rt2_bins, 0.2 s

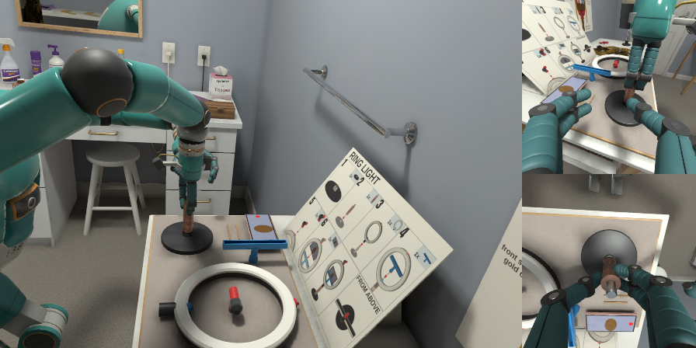R 491 59 869, 0 2 -100, -15 99 2, 13, tips 0 -16 143, 12 14 145, -12 15 145. L 512 170 894, 30 -88 -35, -95 -33 0, 49, tips 0 34 145, 12 -33 146, -12 -32 146. Base. Camera 503 -753 1372, 17 88 -44, 98 -12 12

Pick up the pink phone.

0 127 129 127 128 128 138 255 128 112 140 128 141 136 128 141 136 131 131 126 138 138 130 126 128 137 128 128 119 128 128 119 128 128 128 128
